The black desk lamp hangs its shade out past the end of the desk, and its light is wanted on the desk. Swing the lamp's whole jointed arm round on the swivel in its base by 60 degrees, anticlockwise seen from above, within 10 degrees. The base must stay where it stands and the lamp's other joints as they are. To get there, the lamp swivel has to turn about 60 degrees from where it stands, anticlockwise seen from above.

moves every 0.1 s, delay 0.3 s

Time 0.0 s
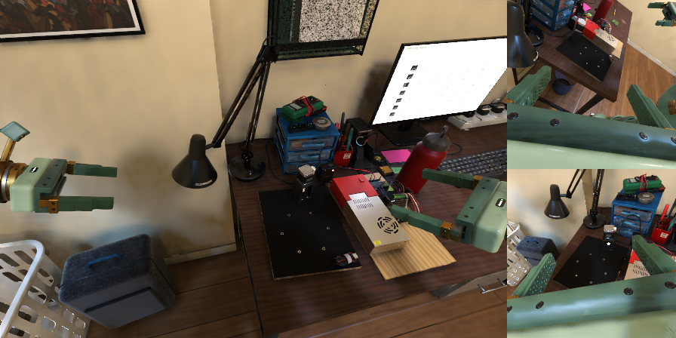C544 R573580322443538573575489565110e610592216 L432583327586541531542476413110e386588243

hold
L500499500
R500502500
R500505500e501502499 Le499504502
R500508500e502505499 Le498507503
R500510500e502508499 L500499499e497509504
R500511500e500509499 Le496509504
R500514499e500511499 Le496510505
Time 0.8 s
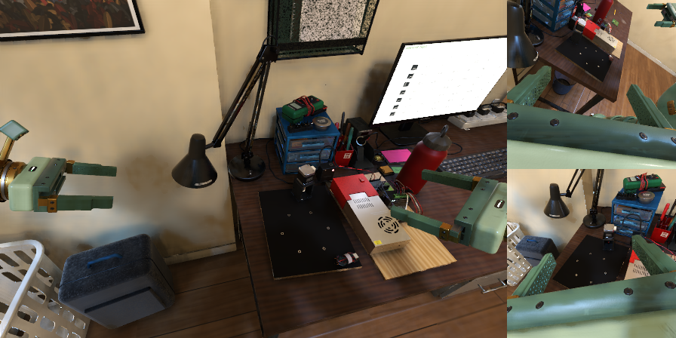C544 R573581322443538573575489565110e610591216 L432582326586541531543476413110e386588243

R500516499e499513499 Le496512507
R500518500e499515499 L500499500e496513508
R500518501e498516499 Le496513509
R500520500e497517499 Le495514509
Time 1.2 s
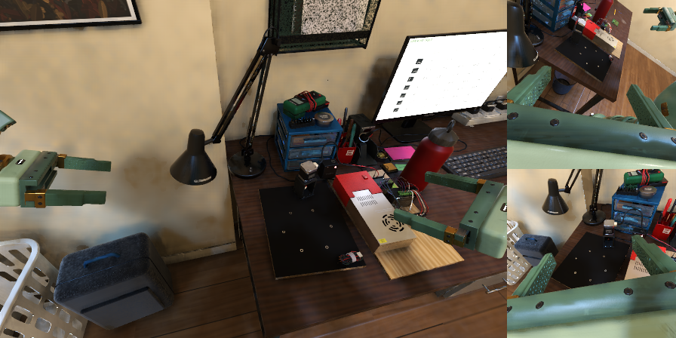C544 R574581319443538573575489565110e611589213 L433576324586541531542476413110e385586242

R500521499e497518499 Le495515510
R501522500e498517498 Le495515511
R501522501499500500500e499515498 Le495515511
R500525502e499515500 Le495514511
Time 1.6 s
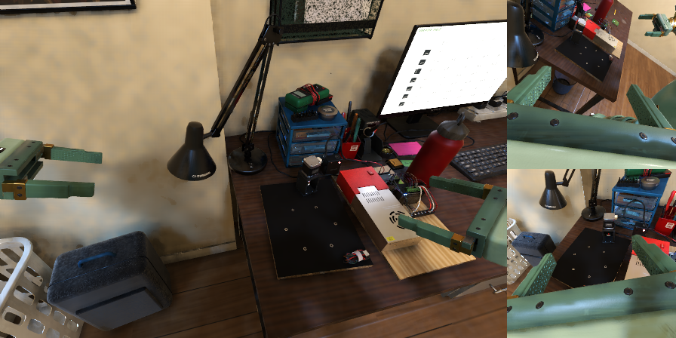C544 R574581316443538573575489565110e611587209 L433567321586541531543476413110e383583243

R499527503498500500500e499516502 Le495514512
R499528503497500500500e499517503 L500500500e496514512
R499527503497500499500e499517504 Le496513512
R500526503498500499500e499516504 Le496513512
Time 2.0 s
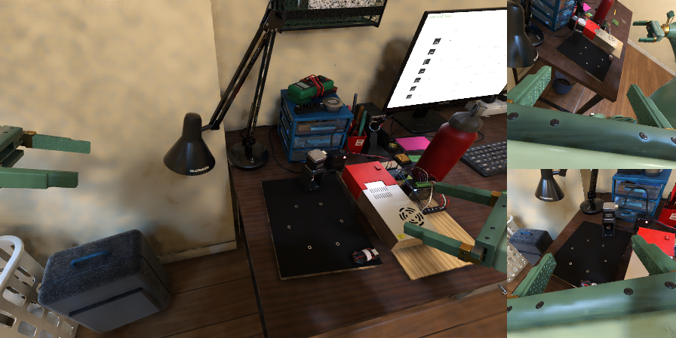C544 R575582313443539572575490565110e611585205 L434558317586541531543476413110e382580243

R499524503498500499500e500516504 Le496513513
R499522503498500500500e500516504 L500500500e496513514
R499519503498500500500e500514504 Le496511512
R500517502e500511503 L500500500e497508509
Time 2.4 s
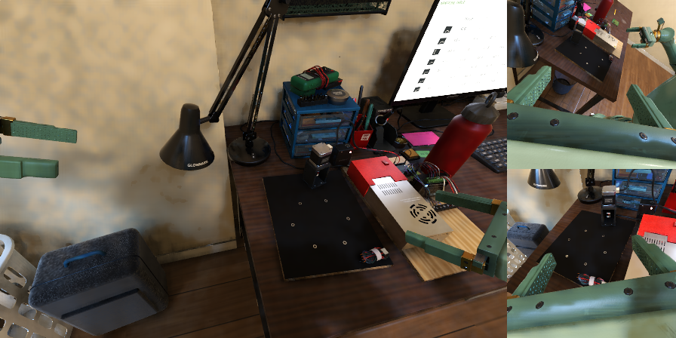C544 R576584311443542571575491565110e612583202 L435549313586541531542476413110e381577244

R500514501499500499500e499508502 Le498506507
R500511501e499507502
R500508501499500500500e500505502 L500501500
R500505500499500500500e500503501
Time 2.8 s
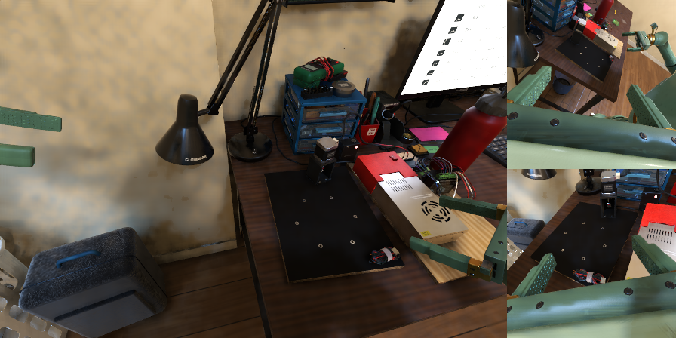C544 R576585308443544570575493566110e612581200 L436541310586541531543476413110e380574246

hold
hold
hold
hold
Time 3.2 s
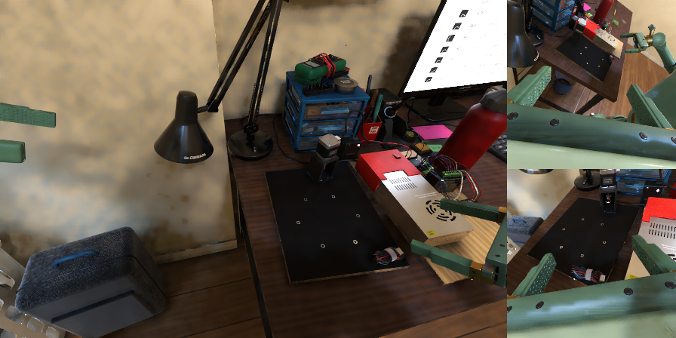C544 R577585307443545569575493566110e613581199 L436539308586541531542476413110e380573246

L505503513499498504500
R500500500 L509506527498497508500
L512508539498496512500
L513509544498495513500
L514509546498495514500
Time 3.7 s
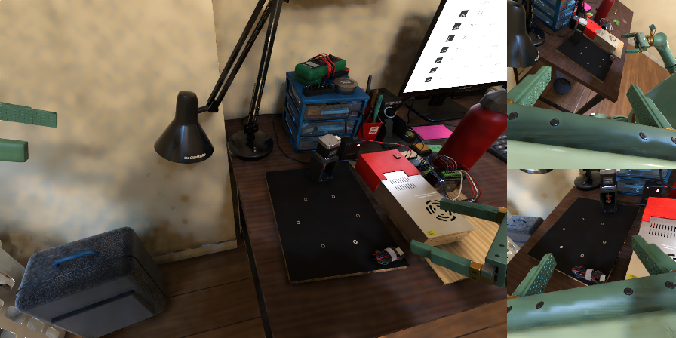C544 R577585307444545569575493566110e613581200 L437540310585543531544477413110e380572248

L514510547498495514500e519475534
L514510547498494514500e523475533
L514510547498494514500e525474531
L513510547498494514500e528472530
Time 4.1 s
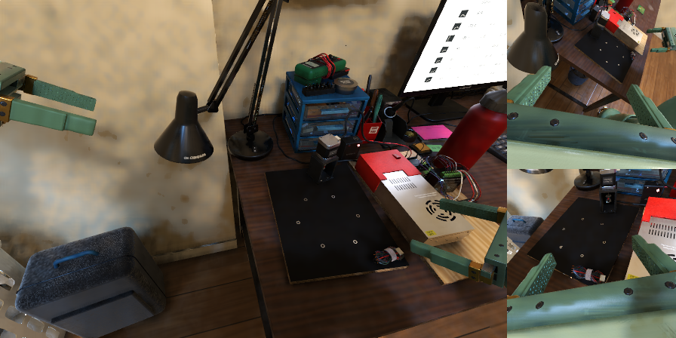C544 R576586307444545569575493566110e613581200 L443544328574558534552482416110e384562260

L513510547498494514500e532472529
L513510547498495514500e537471528
L513510545498495514500
L511508539499495513500
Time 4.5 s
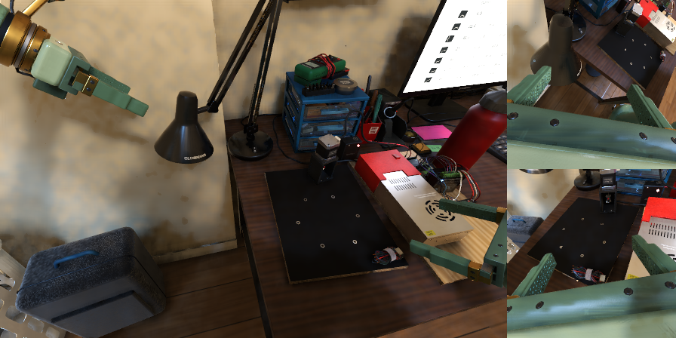C544 R576586308444545569575493566110e612581200 L448548348559573535561490421110e395551274

L508505530500496510500
L504503516
L501501505501499502500
hold
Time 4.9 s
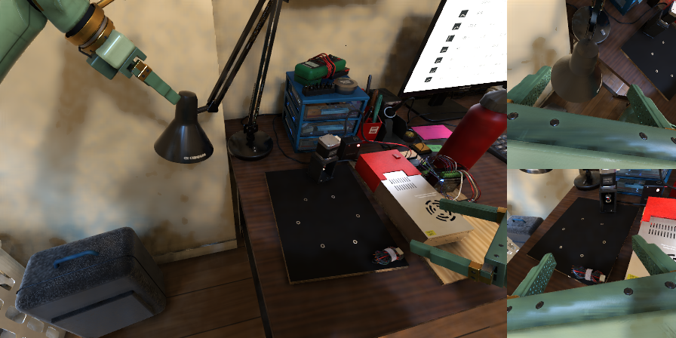C544 R576586307444545569575493566110e612581199 L454553366541584535566499425110e412538284

hold
L506511506
L513523511
L517532514
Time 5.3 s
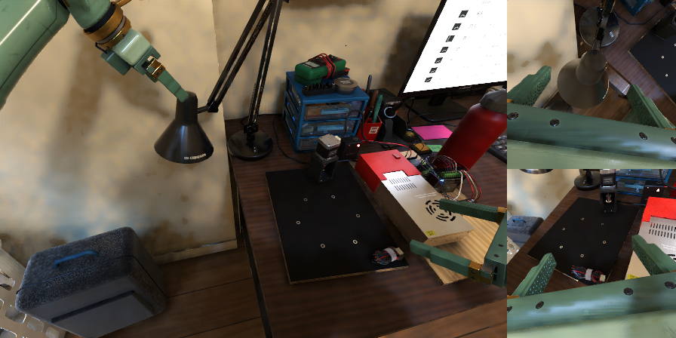C544 R576586308444545569575493566110e613581200 L455553370537586536568502427110e417535286

L516533514
L512526511
L507516507
L503507503
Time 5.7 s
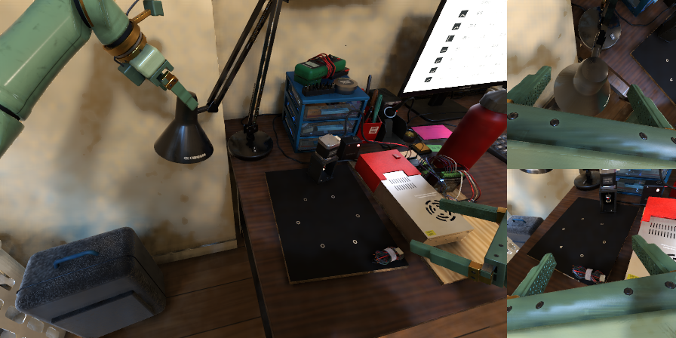C544 R576586307444545569575493566110e612581199 L459562374536586536568502427110e422538288

hold
hold
hold
hold
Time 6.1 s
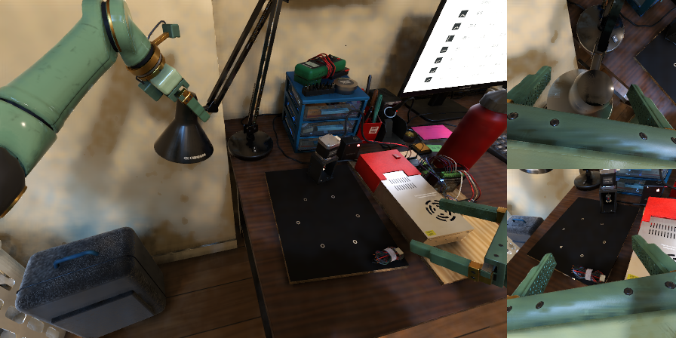C544 R576586308444545569575493566110e613581200 L463570378536586536568502427110e427541289

L500499499500500500460
L500499499500500500460
L500499500500500500460
L500500500500500500467
hold
